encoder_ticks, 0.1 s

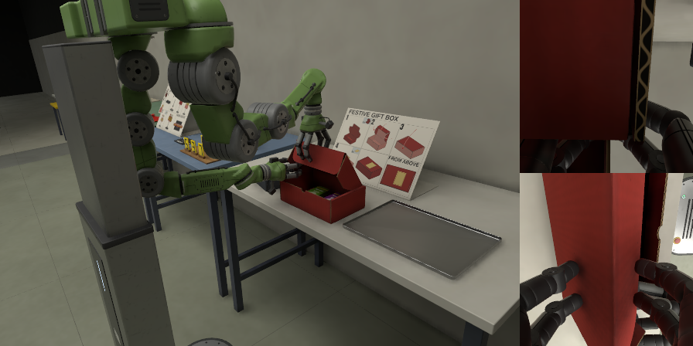R joints -22 24 57 28 128 137 -30, 585 5 182, 1 0 -100, -100 0 -1, 51, tips 18 -33 146, 18 34 146, -18 34 147, -18 -32 146. L joints -22 -12 1 100 99 24 159, 585 89 118, 99 -3 -11, 3 100 2, 0, tips 18 8 145, 18 -5 145, -18 -5 146, -18 7 146. Torso joints 738. Base. Camera -281 -884 598, 54 76 -36, 80 -60 -7
1798,2315,2693,2361,3508,3604,1712,51,18,-33,146,18,34,146,-18,34,147,-18,-32,146,1799,1914,2059,3187,3176,2326,3853,0,18,8,145,18,-5,145,-18,-5,146,-18,7,146,738,0,0,2048

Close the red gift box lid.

1798,2313,2694,2363,3508,3603,1712,35,18,-29,145,18,28,145,-18,28,146,-18,-25,145,1798,1914,2058,3187,3173,2326,3857,0,18,9,146,18,-6,145,-18,-7,146,-18,9,146,738,0,0,2048
